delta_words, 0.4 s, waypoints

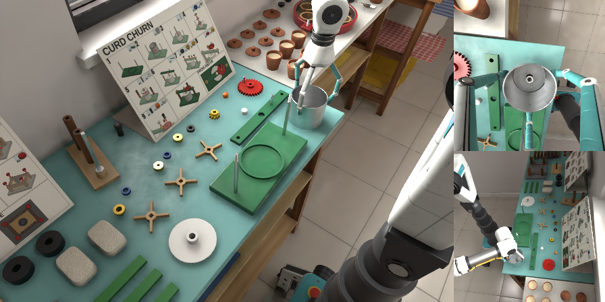R 246 684 784, 0 100 0, 47 0 -89, 103, tips 0 -57 199, 51 29 199, -50 29 200. Base. Camera 1556, 0 76 65, 100 0 0

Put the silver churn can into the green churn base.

R left 45 up 63 near 1 cw 1 close 15t500520499i472484497m529483497
